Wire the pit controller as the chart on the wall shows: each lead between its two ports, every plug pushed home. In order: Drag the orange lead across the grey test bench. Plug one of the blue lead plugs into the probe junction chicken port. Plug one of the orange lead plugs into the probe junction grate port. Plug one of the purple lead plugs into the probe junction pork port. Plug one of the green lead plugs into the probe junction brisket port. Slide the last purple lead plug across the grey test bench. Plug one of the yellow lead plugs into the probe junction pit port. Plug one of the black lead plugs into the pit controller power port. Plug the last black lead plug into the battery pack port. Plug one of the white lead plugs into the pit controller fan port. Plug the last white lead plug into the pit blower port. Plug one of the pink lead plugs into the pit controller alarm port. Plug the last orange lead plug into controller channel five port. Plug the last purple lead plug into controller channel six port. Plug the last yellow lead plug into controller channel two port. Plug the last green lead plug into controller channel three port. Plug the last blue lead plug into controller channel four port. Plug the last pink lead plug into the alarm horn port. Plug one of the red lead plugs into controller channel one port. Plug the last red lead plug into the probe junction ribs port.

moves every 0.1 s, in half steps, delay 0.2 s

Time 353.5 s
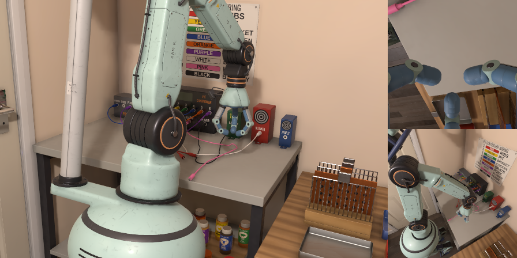C518 R536601555498600492596504529027t500478633i519511633m482510633e489487510

R526500435505556496500
R531502423505556496500
R533502416505550496500
R532502421502532496500
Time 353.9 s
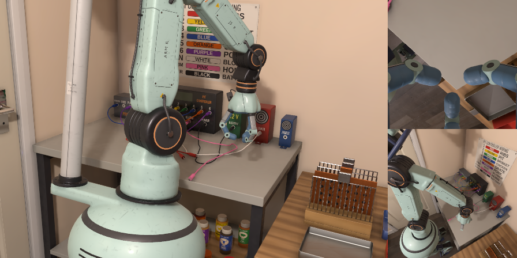C518 R541601541498600498599502485027t500478633i519511633m482510633e484486506

R526502438500514497500
R515500466499504498500
hold
R500500500
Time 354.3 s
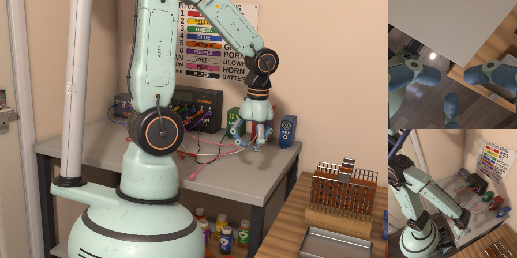C518 R547602526499600501593501464027t500478633i519511633m482510633e482486506

hold
hold
B500503500
B500508500
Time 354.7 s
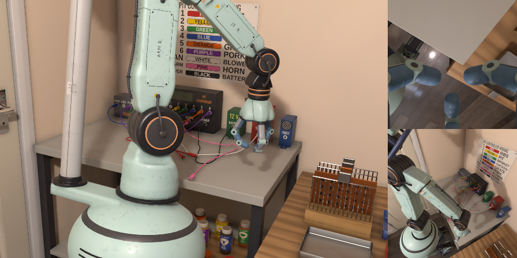C518 R547602526500600500593500464027t500478633i519511633m482510633e482486506

B500515500
B499521500
B499525501
B499528501
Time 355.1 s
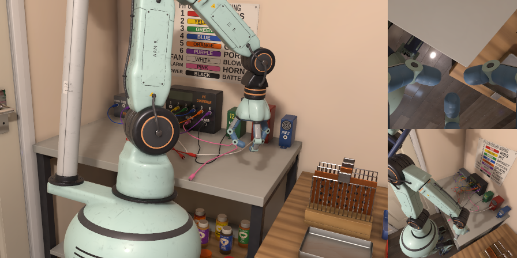C518 R544602528500600500593500464027t500478633i519511633m482510633e479486508

B499531501
B499534500
B499536500
B499535501
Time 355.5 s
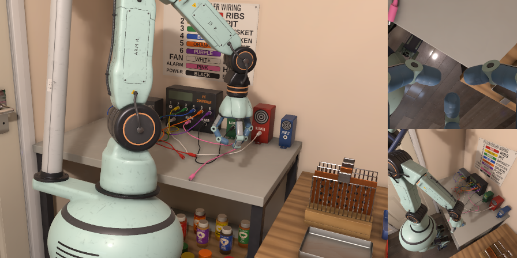C518 R532602533500600500594500465027t500478633i519511633m482510633e467486512

B499534501
B499531501
B499528500
B500524500
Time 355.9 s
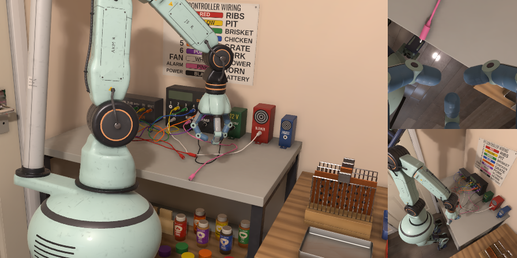C518 R517602539500600500594500465027t500478633i519511633m482510633e453486519

B500520500
B500515501
B500509500
hold
